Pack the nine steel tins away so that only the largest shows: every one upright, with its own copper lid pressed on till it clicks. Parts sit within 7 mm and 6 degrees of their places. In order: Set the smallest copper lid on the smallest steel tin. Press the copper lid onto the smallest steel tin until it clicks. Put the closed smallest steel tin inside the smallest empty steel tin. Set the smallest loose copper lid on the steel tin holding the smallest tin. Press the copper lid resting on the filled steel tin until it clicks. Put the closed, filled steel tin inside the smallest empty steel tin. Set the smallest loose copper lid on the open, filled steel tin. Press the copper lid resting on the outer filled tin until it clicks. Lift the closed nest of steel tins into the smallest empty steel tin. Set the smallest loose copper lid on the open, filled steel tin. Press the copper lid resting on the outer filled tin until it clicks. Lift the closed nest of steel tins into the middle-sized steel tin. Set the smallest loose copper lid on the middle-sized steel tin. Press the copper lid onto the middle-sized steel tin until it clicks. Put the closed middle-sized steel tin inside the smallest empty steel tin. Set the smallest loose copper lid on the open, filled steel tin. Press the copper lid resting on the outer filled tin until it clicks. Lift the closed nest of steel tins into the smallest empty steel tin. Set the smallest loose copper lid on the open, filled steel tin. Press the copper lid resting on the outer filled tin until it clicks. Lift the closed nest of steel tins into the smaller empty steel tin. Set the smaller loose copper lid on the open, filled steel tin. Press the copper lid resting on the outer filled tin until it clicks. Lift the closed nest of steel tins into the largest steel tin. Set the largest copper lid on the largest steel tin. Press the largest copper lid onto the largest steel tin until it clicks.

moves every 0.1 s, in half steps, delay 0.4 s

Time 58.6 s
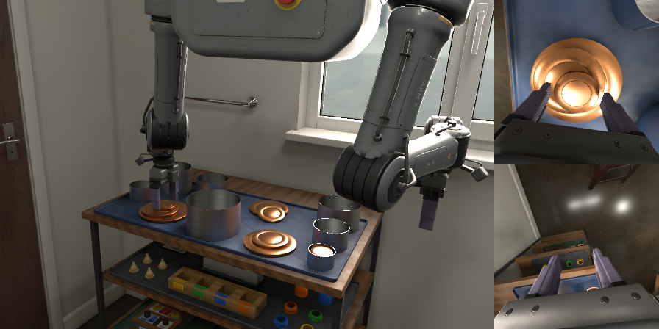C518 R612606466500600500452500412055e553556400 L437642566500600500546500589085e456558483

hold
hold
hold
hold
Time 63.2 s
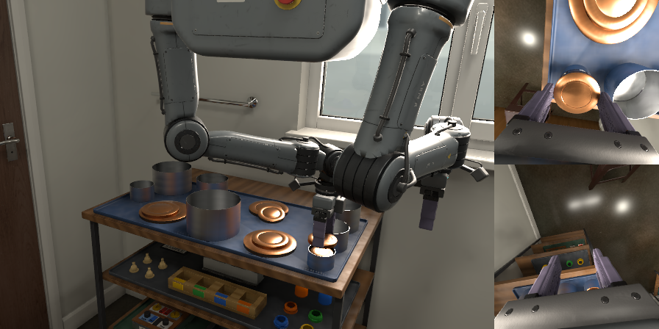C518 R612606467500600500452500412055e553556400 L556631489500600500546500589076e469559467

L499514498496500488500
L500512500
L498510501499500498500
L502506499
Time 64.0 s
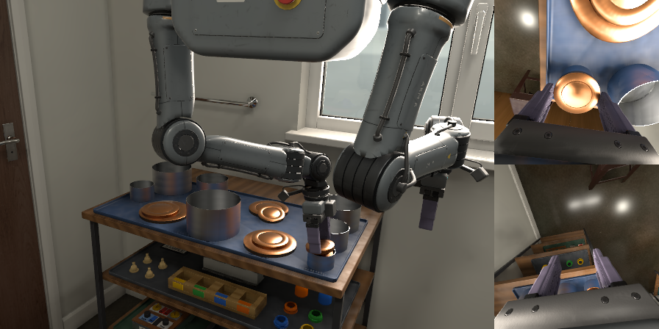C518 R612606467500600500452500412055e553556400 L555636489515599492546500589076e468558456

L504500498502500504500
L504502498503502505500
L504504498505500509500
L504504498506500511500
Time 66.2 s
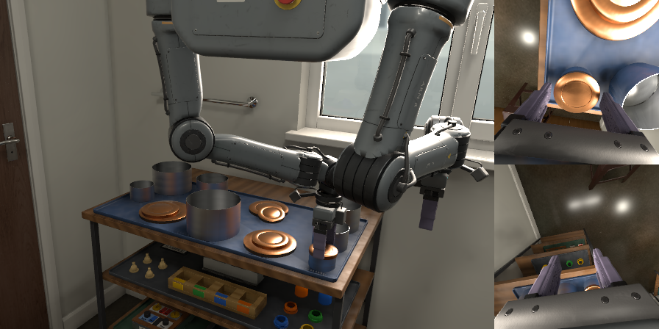C518 R612606467500600500452500412055e553556400 L557638488501600500546500589083e473559467

L501498502
hold
L500504500
L500514500
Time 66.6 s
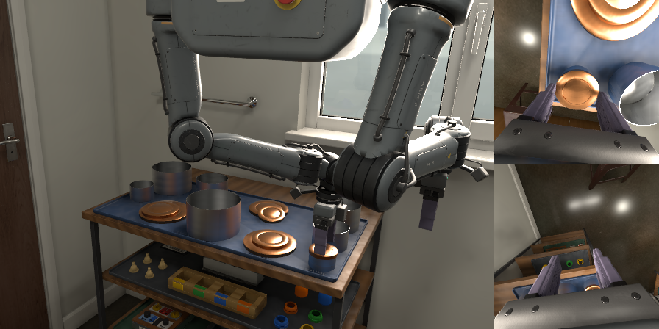C518 R612606467500600500452500412055e553556400 L558636488500600500546500589059e472559468

L500520500
L500518500
L500520500
L500522500
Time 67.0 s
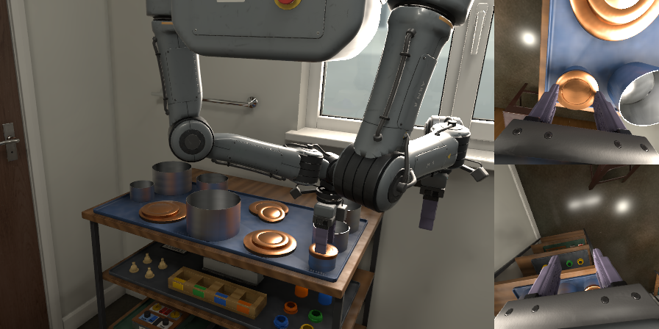C518 R612606467500600500452500412055e553556400 L558637489500600500546500589059e473559468

L500524500
hold
L500518500
L500508500
L500498500
L500490500
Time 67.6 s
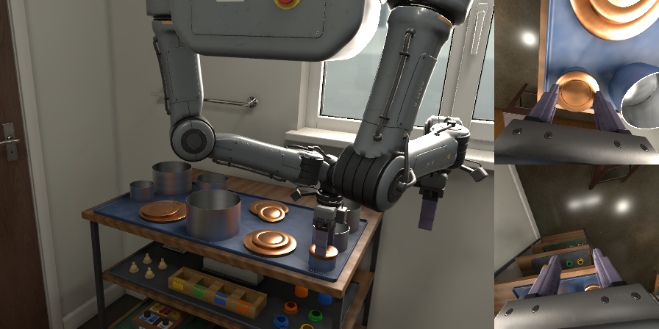C518 R611606467500600500452500412055e553556400 L558638489500600500546500589059e473559468

L500486500500500500526
hold
hold
hold
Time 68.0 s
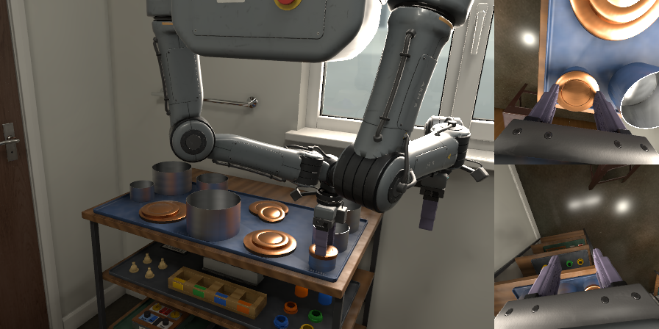C518 R612606466500600500452500412055e553556400 L558637489500600500546500589059e473559468

hold
hold
hold
hold
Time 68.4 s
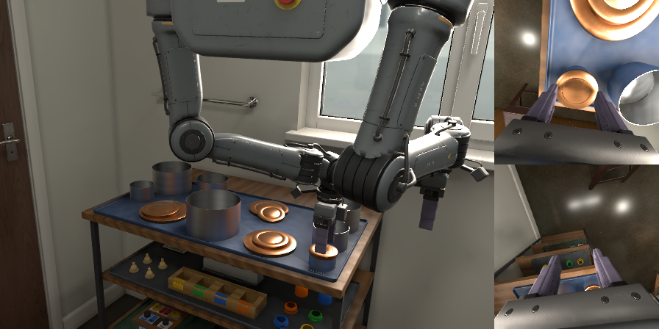C518 R612606467500600500452500412055e553556400 L558636489500600500546500589077e472559468

hold
hold
L497510499
L497516499499500498486
L497512499
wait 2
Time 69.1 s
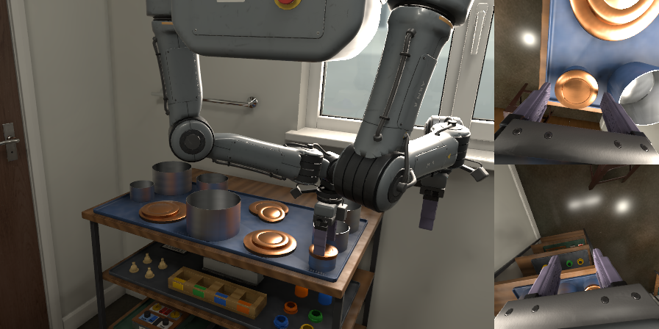C518 R612606467500600500452500412055e553556400 L557636489500600500546500589085e472559468

hold
hold
L500498500
L500482500
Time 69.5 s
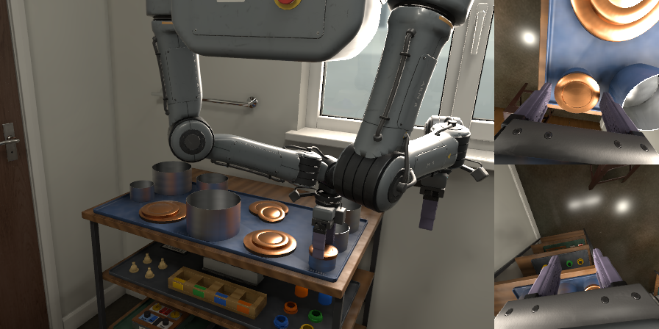C518 R612606467500600500452500412055e553556400 L557638488500600500546500589076e472559467

L500460500
L494436506500498500500
L485418510
L467416518500498500500
L448426526501496502500
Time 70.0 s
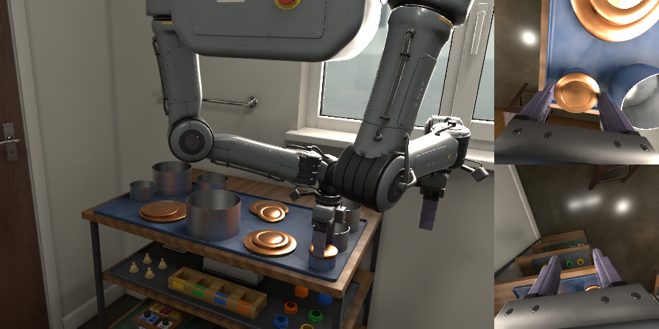C518 R612606466500600500452500412055e553556400 L557634488501600500546500589075e471559468

L429444536501492502500
L419462544500492500500
L413478545498492501500e439494481
L411488546501490502500e444490476
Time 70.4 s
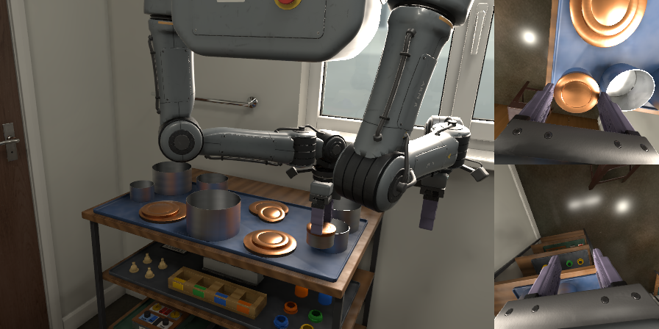C518 R612606466500600500452500412055e553556401 L550616492501600500544500590075e462559469

L412492548501490502500e451488468
L411492546500492500500e462488459
L411492546500492500500
L410492549501492502500
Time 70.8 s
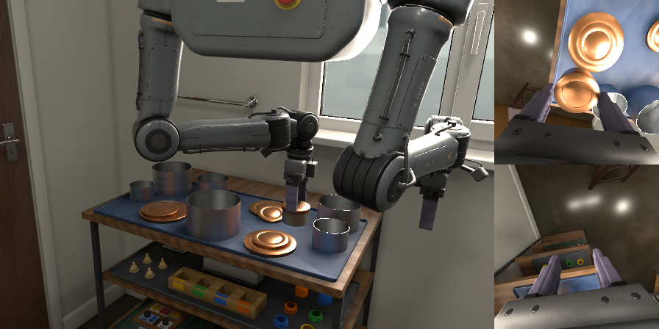C518 R612606467500600500452500412055e553556401 L531610502501600500538500593075e449558464

L412492548501492502500
L412492548500490500500
L412492548500490500500
L412492548501492502500
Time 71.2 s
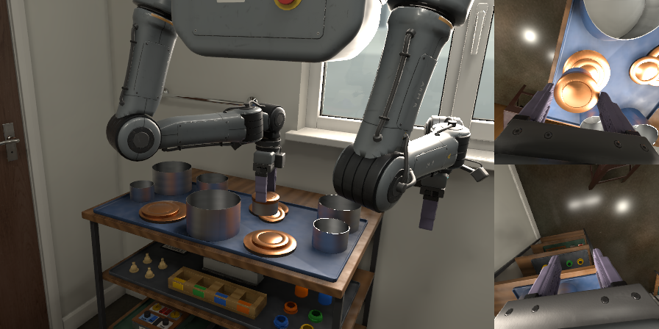C518 R612606466500600500452500412055e552556401 L511608513500600500532500595075e443555453

L412492548501492502500
L412492548500492500500
L412492548500490500500
L412492548500490500500
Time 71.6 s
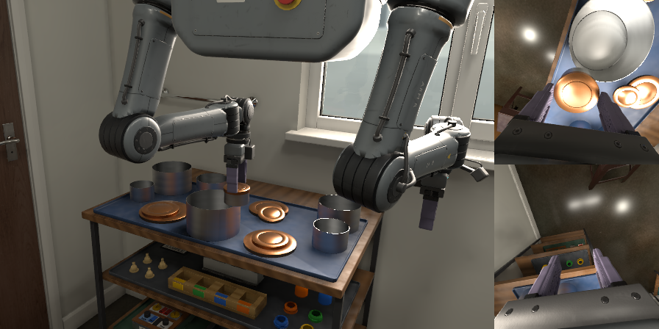C518 R612606466500600500452500412055e553556401 L493606522501600500526500597075e448554444

L410492549501492502500
L413494549501492502500e517512543
L413496549500492500500e512512552
L413500549500492500500
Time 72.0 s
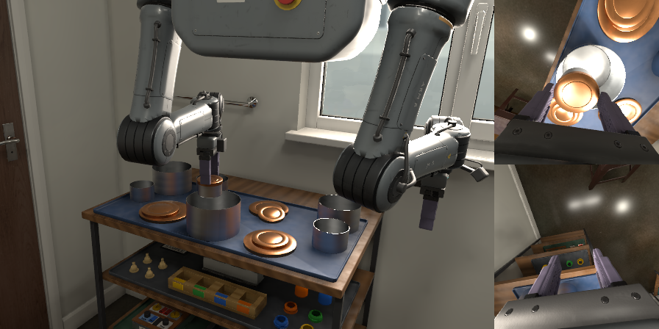C518 R612606466500600500452500412055e553556400 L473604532501600500519500598075e458555444

L418514547500492500500
L429528541500492500500
L455536527
L480534513501498502500
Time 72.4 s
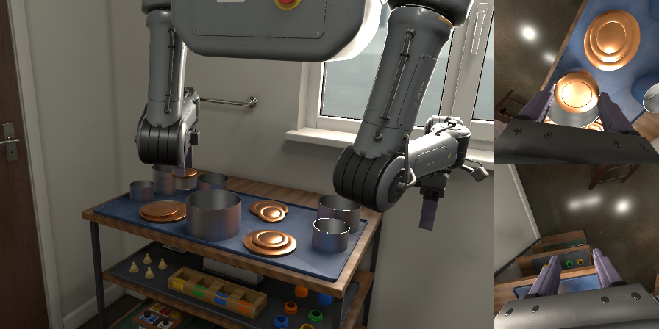C518 R612606466500600500452500412055e553556400 L453603542501600500513500599075e462558455

L495522503
hold
L501500502
hold
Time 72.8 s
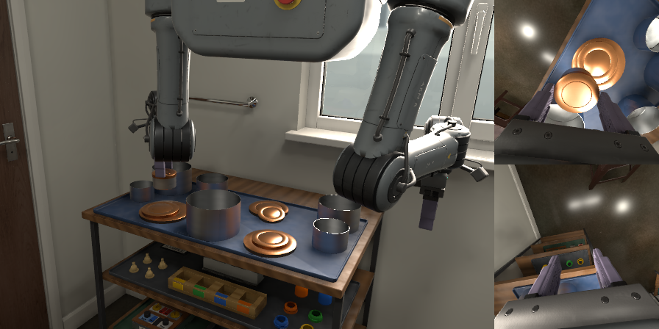C518 R612606467500600500452500412055e553556400 L440609550501600500508500600075e463559463

hold
hold
Re503500494
Re508500486
Re511500483
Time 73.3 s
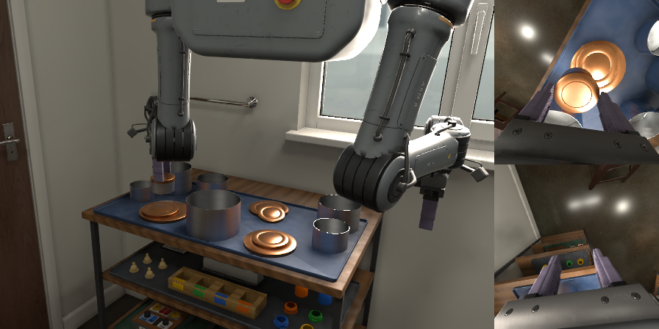C518 R612606466500600500452500412055e553556400 L439611550500600500508500600075e464559463

L500500500
hold
hold
hold
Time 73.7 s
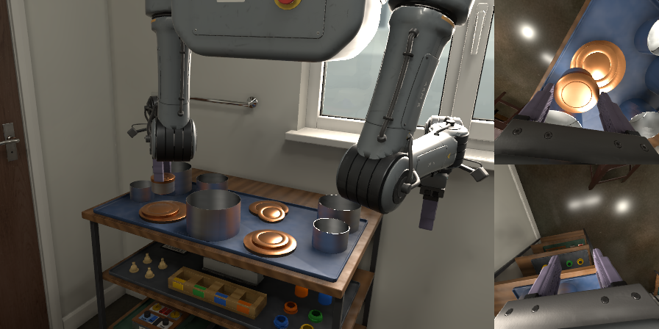C518 R612606466500600500452500412055e554556398 L439611550500600500508500600075e464559463

B502504500
B508514500
B515525500
B521535500
B526544500
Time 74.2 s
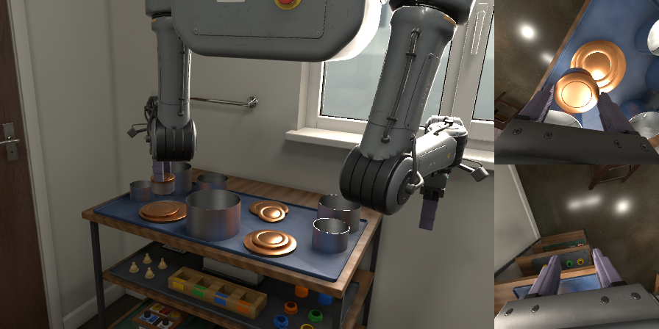C518 R612606466500600500452500412055e554556398 L439612550500600500508500600075e463559464

B529549500
B531552499
B531551499
B528548500
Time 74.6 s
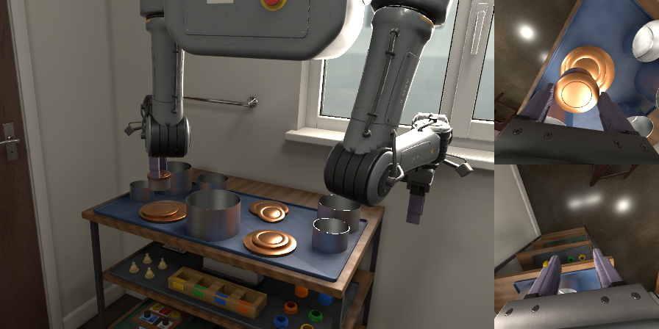C518 R603606481500600500452500412055e545556413 L430612565500600500508500600075e454559478

B524541500
B520533500
B514523500
B507511500
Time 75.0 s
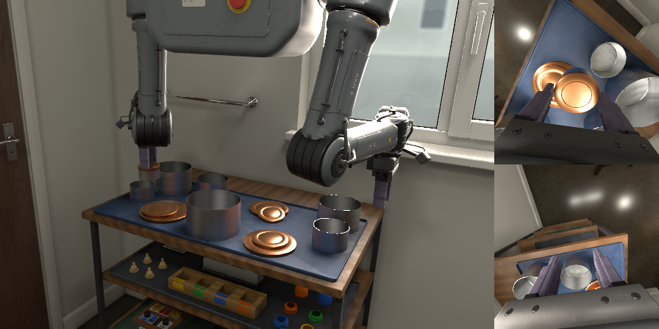C518 R590606502500600500452500412055e531556435 L418611586500600500508500600075e441559501

hold
hold
hold
hold
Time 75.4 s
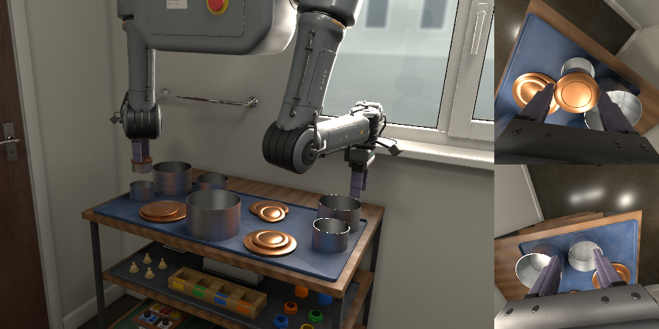C518 R582606516500600500452500412055e525556446 L410611599500600500508500600075e434559512

hold
hold
L500512500
L497526499501500502500
